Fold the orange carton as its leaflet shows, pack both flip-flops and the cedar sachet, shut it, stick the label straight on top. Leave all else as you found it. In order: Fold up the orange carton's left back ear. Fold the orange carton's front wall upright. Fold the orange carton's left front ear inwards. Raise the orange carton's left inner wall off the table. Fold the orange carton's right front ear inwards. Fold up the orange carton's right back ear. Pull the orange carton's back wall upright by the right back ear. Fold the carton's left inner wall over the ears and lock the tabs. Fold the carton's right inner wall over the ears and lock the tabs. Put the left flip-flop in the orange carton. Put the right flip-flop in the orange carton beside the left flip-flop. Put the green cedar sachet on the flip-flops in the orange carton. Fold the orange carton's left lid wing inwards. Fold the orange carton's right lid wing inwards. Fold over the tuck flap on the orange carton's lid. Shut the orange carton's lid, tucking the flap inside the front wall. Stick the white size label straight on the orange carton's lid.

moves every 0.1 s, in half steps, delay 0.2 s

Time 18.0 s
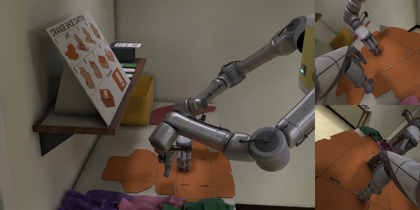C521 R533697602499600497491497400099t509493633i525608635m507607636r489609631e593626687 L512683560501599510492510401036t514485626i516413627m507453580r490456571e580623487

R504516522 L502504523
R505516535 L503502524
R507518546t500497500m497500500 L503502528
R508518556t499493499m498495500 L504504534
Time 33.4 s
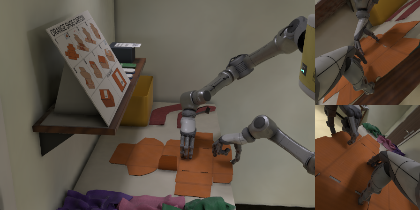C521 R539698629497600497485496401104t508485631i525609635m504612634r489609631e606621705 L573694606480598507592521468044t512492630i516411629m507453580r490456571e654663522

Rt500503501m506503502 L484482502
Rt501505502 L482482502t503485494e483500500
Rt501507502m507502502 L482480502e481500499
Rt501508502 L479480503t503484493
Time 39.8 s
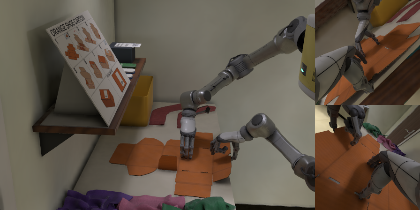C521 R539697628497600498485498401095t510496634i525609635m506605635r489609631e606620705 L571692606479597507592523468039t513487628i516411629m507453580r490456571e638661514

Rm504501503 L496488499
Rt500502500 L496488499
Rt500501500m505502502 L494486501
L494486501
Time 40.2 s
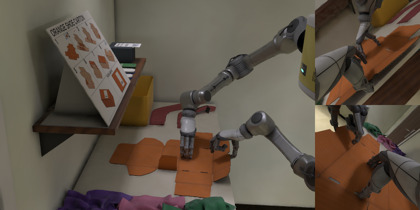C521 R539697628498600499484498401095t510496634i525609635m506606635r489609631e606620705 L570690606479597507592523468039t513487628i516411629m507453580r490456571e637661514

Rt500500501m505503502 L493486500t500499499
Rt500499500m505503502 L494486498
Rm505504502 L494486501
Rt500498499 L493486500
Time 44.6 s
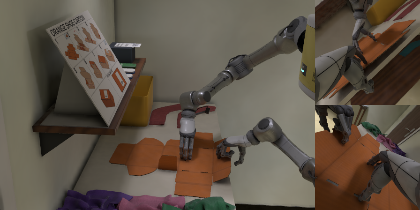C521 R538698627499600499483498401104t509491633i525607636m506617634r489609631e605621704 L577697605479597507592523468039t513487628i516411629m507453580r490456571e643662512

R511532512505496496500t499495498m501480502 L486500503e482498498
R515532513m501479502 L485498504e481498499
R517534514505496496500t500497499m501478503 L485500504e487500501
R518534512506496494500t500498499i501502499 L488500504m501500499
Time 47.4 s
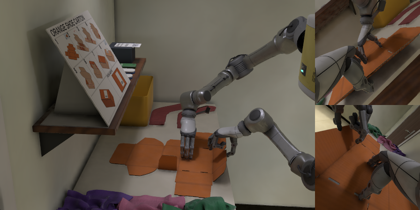C521 R539697627498600498485498401099t509494634i525609635m506608635r489609631e606621705 L568687607479597507592522468039t513487628i516411629m507453580r490456571e635661516

Rm503489503 L489484502e486498503
R514536507 L489484502
R513536509 L487484501
R512536508507500493500 L484484499
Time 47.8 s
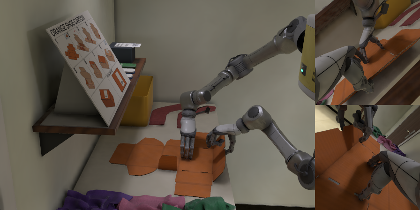C521 R539697627498600498485498401099t509494634i525609635m506608635r489609631e606621704 L566684607479597507592522468039t513487628i516411629m507453580r490456571e632661516

R509534508m503489502 L481482497
R507534507506502494500 L476482496
R507534507m502489502 L473484496
R506532509 L470486494
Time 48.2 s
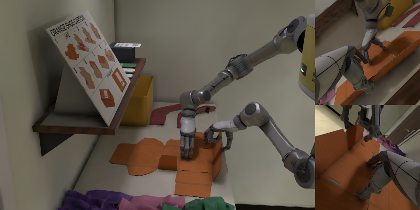C521 R539697628498600498484498401098t509494634i525609635m508609635r489609631e606621704 L563681607479597507592522468039t513487628i516411629m507453580r490456571e630660517

R506532509 L464490493t500500501
R506532509506500494500m500489502 L461492490
Rm499489502 L458498491
Rt500504501 L458502491t500498500e471490490
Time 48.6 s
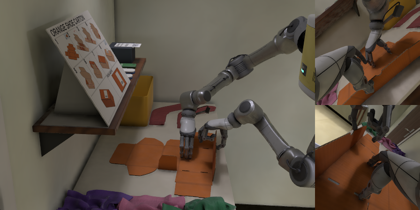C521 R539697628498600498483498401098t509494634i525609635m509609635r489609631e606621704 L556678605479597507592522468040t513488628i516411629m507453580r490456571e626659517

L460508492
Rt500503501m498489502 L460512492
Rm498489503 L463518494
Rm497489503 L465520495
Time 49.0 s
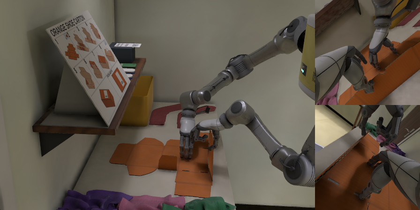C521 R539697628498600498483498401098t509494634i525609635m509609635r489609631e606621704 L548679604479598507592522468040t513488629i516411629m507453580r490456571e620657516

R506532509 L468524500t500499499
Rm497489503 L474526502
L486518503
Rt500502501m497490503 Lt500499500
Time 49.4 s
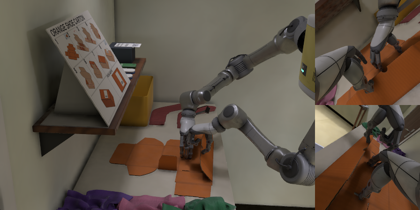C521 R539697628498600498484498401098t509495634i525609635m508609635r489609631e606621704 L541683603479598507592522468039t513487628i516411629m507453580r490456571e617656516

Rm496490502
Rt500502500 L497504501
Rt500501500
R506532509 L494510501
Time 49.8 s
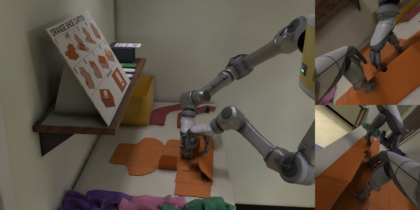C521 R539697627498600498484498401098t509494634i525609635m507608635r489609631e606621704 L540684603479598507592522468039t513487628i516411629m507453580r490456571e617656517

R506534509508500496500t500502500 L492518502
R508534510m496491503 L489522502
Rm497491503 L489526502t500499501
R508534510506502494500 L489528502
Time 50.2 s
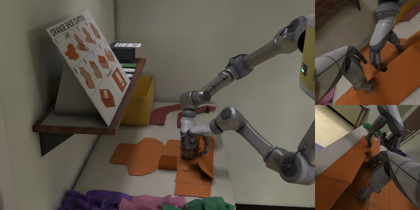C521 R539697627498600498486498401099t509494634i525609635m506608635r489609631e605620704 L539685604479598507592522468039t513487627i516411629m507453580r490456571e616656517

Rm498491503 L489530502
L489530502
R506536509m499492503 L489534502t500499502
R506536509507502493500m500492503 L487538501t500499503
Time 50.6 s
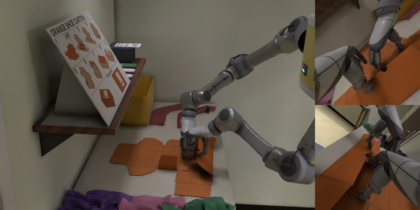C521 R539697627498600498486498401098t509494634i525609635m505608635r489609631e606620704 L538686604480598506592521468039t513487627i516411629m507453580r490456571e616656518

Rt500501500 L487542501
Rm501492503 L487544501504500505500
L487548501t500498503e509506490
Rm502492503 L487552501t500497503
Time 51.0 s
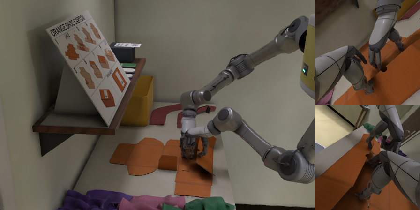C521 R540697627498600498486498401098t509494634i525609635m504608635r489609631e605620704 L538687604481598506592520467040t513488626i516411629m507453580r490456571e615655518

Rm502493503 L487554501t500496503
Rm503493503 L487556501t500496503
R503536509507500493500 L484558502t500495503
Rm504493503
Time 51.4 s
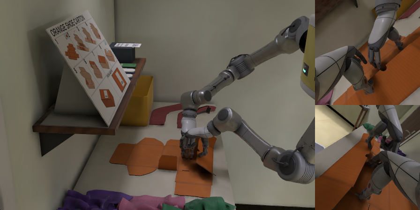C521 R540697627497600498485498401098t509494633i525609635m504608635r489609631e606621704 L538687604482598505592519466038t513486625i516411629m507453580r490456571e613655518

R491506503498500499500 L491506503498500499500t500495504i500501499
Lt501494504
Rt500500501m503495501 Lt500496503
Rm501499500
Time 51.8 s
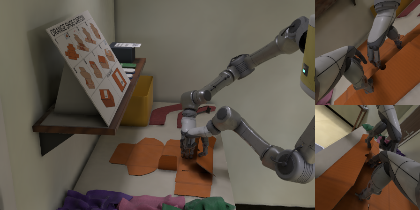C521 R539697628497600496485495401097t509494633i525609635m507604638r489609631e606621705 L538687604486599503593514465036t514485627i516412629m507453580r490456571e613655518

Rm500499500 L504512498506500506500
R504510501m500500499 Lt501494501
R504510501504498498500m500502499
R505516503505500496500 L497516501506500506500
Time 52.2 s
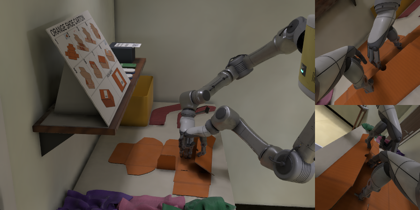C521 R538697628497600497485496401096t509494634i525609635m508604637r489609631e606621705 L538687604484599504592516465036t513484627i516412628m507453580r490456571e613655519

R507524504505500496500m500503500 L494520501508500510500
R508532506506500494500t500500499m499503500 L494522501509498511500t501495501
R508538506507500493500t500499499 L494526501508498510500t501495501
R509540508507500493500m499504501 L492532502t501495501
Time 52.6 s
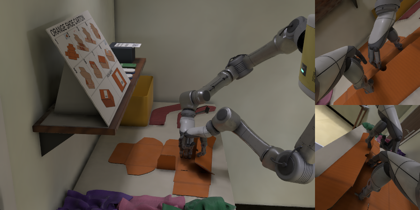C521 R538697628497600498485498401097t509495634i525609635m507606635r489609631e606621704 L537687604481598506592520466037t513486627i516412628m507453580r490456571e614655518

Rt500500499 L489536502504500505500t501496501
Rm500505503 L488538504
Ri501499501 L488540504
Rm500505504 L488542504t501494504
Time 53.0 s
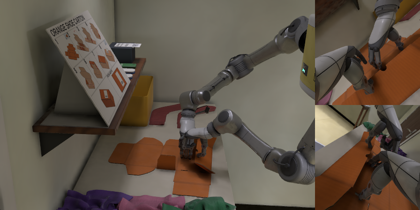C521 R538698628498600500486499401098t509494633i524610635m506607633r489609631e605620704 L537688604479597508591523466038t513486624i516412628m507453580r490456571e615655517

Rt500499501i501498501m500505504 L486544503
Rm500506504
R506540506m501506503 Lt501493504
Rm501507503
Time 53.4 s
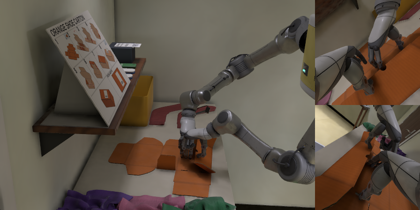C521 R539697628497600499485498401097t509495634i525609636m506607635r489609631e605621704 L537688604479598507591522466038t514487623i516412628m507453580r490456571e614655518

Ri500500499 Lt501492505
Rm502508502
Rt500497499
Rm502509501 Lt501491505
hold
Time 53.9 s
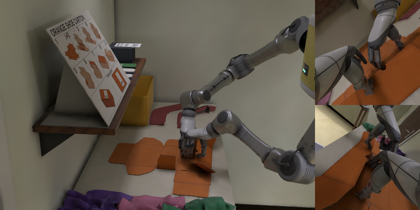C521 R539697628497600498485498401096t509495634i525608635m506607636r489609631e605621704 L537689604480598507591522466038t514486623i516412628m507453580r490456571e614655518

Rt499496499m502509501
Rm502510501 L488544504
L488546504
Rt499495499 L488548504
L488550504
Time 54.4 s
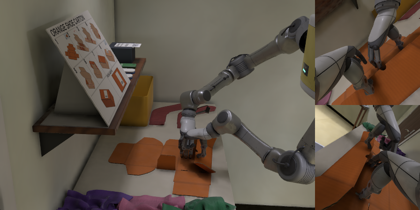C521 R539697628497600499485498401096t510495634i525608635m506607635r489609631e605621704 L537689604480598507591522466037t514486623i516412628m507453580r490456571e614655518

Rm502511501 L488552504
Rt499494498 L489538505
Rm502512501 L493534503t500496503
L492534502t500498503
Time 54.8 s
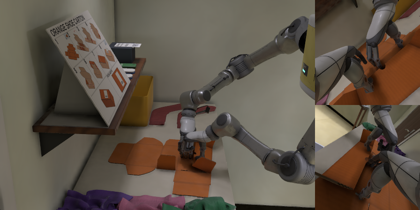C521 R538697628498600498484498401096t510495634i525608635m507607635r489609631e606621704 L536691604480598508591522466034t514482625i516412628m507453580r490456571e615656518

Rm501511501 Lt500500503
Lt499501503
Rt500498500 Lt499502504
Rt500499500 L488534499t499503504
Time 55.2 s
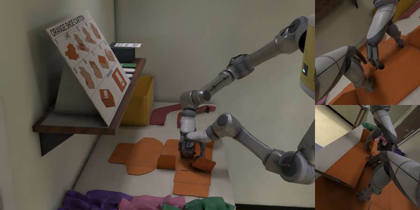C521 R539697629497600498484497401101t509491633i525608635m507609635r489609631e606621704 L537692605479597508591523466033t514481624i516412628m507453580r490456571e616656518

L488536499t499504504
L489540498t499504504
Rt500500499 Lt499505504
Rt500501500 L489540498t499506504
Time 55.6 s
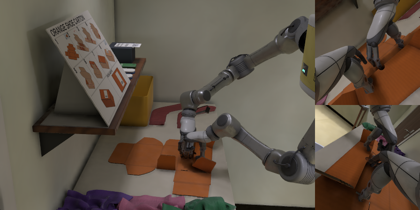C521 R539698629497600498484497401101t509491633i525608635m506609635r489609631e606621704 L536692605479597509591523466034t514483623i516412628m507453580r490456571e615656518

hold
Lt498507505
Rt500502501
Rt500502501 L492538497t498507505
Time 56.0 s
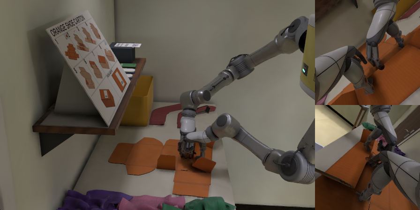C521 R539698629497600498484498401101t509491633i525608635m506609635r489609631e606621704 L536692605479597508591523466035t514484621i516412628m507453580r490456571e615656518

Rt500503501 L492540497t498508505
L492542497
Rm502510502 L489544498
Rt500503501 L489546498
Rt501503501m502509502 Lt498508506e514504497
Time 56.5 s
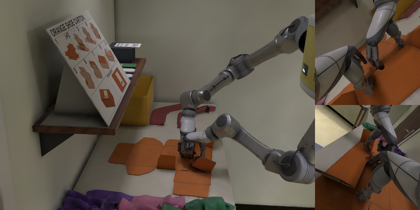C521 R539697629497600498484498401100t509492633i525608635m506609635r489609631e606621704 L536692605479597508591522466036t514484620i516412628m507453580r490456571e615656518

hold
Rt501504500
hold
L492542497
